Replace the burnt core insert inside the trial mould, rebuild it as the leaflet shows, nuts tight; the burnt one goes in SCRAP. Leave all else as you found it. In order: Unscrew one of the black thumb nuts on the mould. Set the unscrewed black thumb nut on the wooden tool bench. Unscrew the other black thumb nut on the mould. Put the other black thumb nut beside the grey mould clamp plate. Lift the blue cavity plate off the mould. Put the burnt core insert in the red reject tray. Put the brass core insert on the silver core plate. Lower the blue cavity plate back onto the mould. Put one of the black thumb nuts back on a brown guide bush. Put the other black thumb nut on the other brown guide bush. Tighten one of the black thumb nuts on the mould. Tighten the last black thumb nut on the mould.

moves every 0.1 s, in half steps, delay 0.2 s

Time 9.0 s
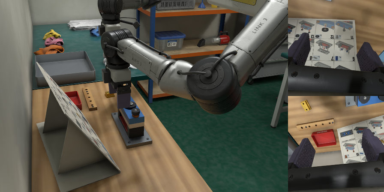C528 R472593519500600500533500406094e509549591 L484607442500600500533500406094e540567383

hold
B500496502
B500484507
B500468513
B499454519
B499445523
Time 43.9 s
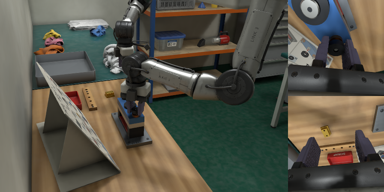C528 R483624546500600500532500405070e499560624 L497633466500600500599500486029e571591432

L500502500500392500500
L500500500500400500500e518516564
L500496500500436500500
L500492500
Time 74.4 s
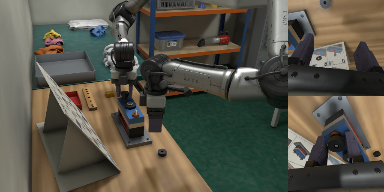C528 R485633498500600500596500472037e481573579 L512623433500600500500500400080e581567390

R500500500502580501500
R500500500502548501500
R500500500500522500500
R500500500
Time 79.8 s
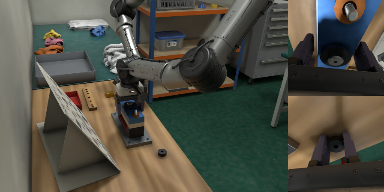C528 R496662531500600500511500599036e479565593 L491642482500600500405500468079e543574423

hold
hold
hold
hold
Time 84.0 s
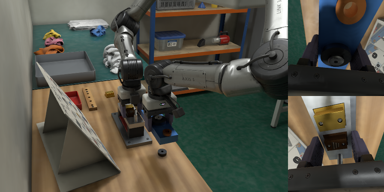C528 R492641477500600500594500533056e483576555 L515628435500600500405500468058e574557384

hold
hold
hold
hold
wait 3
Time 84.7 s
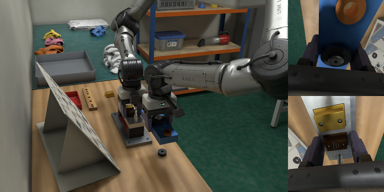C528 R492642477500600500594500533044e483576555 L515628435500600500405500468058e574557384

hold
hold
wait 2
R498482499e488490501
R498462499
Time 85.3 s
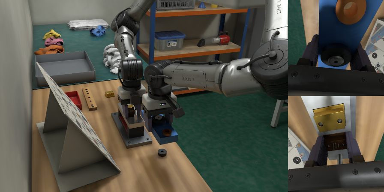C528 R492642477500600500594500533038e483576555 L515628435500600500405500468058e574557384

R496448498500502500500
R494444504500504500500
R472446520500508500500
R448454539500514500500
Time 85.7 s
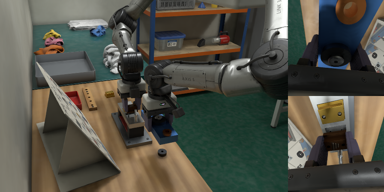C528 R492632477500600500595500531038e480573557 L515628435500600500405500468058e574557384

R425472557500520500500
R419490565500524500500
R416504568500528500500
R414512567500530500500
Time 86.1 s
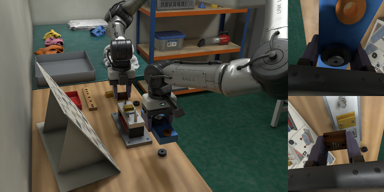C528 R479626488500600500598500519038e475568568 L515628435500600500405500468058e574557384

R412518566500532500500
R414522567500534500500
R416524568500534500500
R417526566500534500500
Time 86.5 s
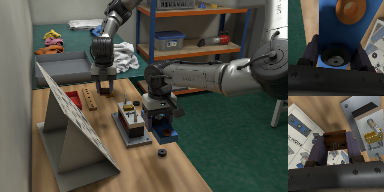C528 R461630502500600500600500495038e474565580 L515628435500600500405500468058e574557384

R417528566499532502500e497486530
R418528564499532502500
R415530565502530501500
R418532564500528500500
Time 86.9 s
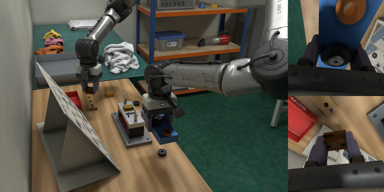C528 R443636516500600500596500472038e474563587 L515628435500600500405500468058e574557384

R418532563499526502500
R423530563499522502500
R436526549502516501500
R455518534502510501500
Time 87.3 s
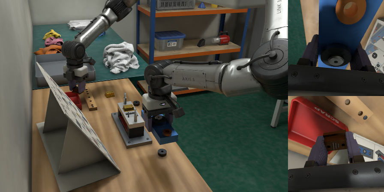C528 R427643530500600499589500454038e474562587 L515628435500600500405500468058e574557384

R475508515
hold
hold
hold
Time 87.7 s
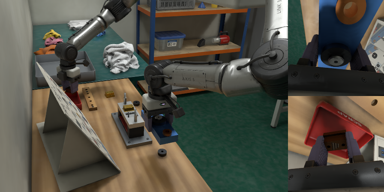C528 R420645535500600500587500450038e473563585 L515628435500600500405500468058e574557384

R496488489
R494482481
R493494474
R493518477
R495546482
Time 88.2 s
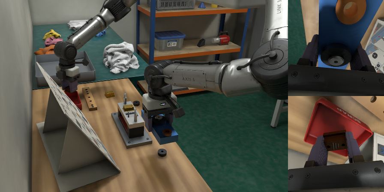C528 R420643532499600500587501450038e472562583 L515628435500600500405500468058e574557384

R495562488498500504500
R496556494497500510500
R497540496496500513500
R497524501497500510500
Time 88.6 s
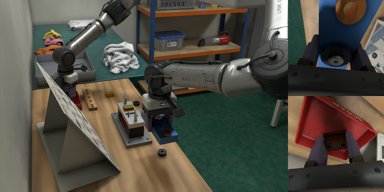C528 R419653529498600499587501450038e474567574 L515628435500600500405500468058e574557384

R497512501499500506510
hold
hold
hold
